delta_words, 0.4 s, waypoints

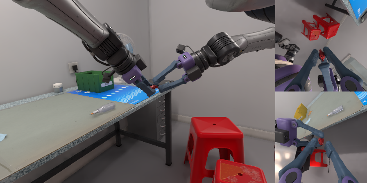R 67 115 520, -87 49 11, 48 76 44, 23. L 30 129 521, 52 71 47, -17 -45 87, 15. Camera 272, -1 25 97, 100 5 0

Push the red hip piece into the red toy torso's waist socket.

R right 43 up 25 near 4 tipaway 0 open 17 L left 59 down 22 away 10 tipnear 4 tipleft 5 close 15
